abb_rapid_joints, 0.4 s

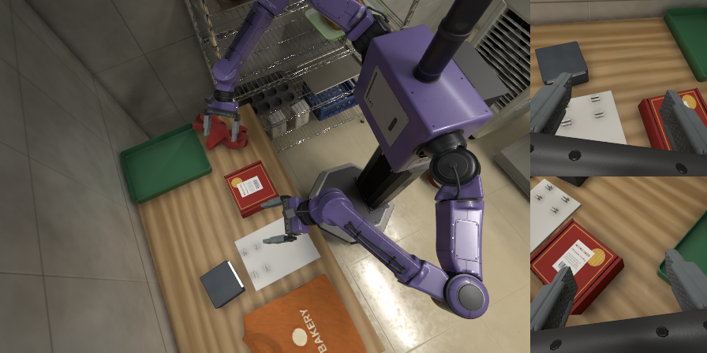R joints 132 27 18 91 37 -33 92, 628 -160 242, 39 63 -67, 85 -52 1, 94. L joints 57 70 124 131 22 72 33, 553 211 298, 80 -18 -57, -21 -98 0, 94. Torso joints 827. Base. Camera 555 398 1083, -4 -39 -92, -96 27 -7
T_ROB_R: MoveAbsJ [131.8,27.3,17.8,91.1,37.1,-32.7,92.4], vmax, fine, tool0;
T_ROB_R: g_MoveTo 94.0;
T_ROB_L: MoveAbsJ [57.3,69.7,123.7,130.7,22.2,71.9,32.8], vmax, fine, tool0;
T_ROB_L: g_MoveTo 93.8;
Set_torso [826.5];
Set_base [0.0,0.0,0.0];

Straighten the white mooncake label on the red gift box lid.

T_ROB_R: MoveAbsJ [138.9,28.9,13.0,93.1,39.4,-26.0,97.2], vmax, fine, tool0;
T_ROB_L: MoveAbsJ [57.3,69.7,123.6,130.7,22.2,71.8,32.8], vmax, fine, tool0;
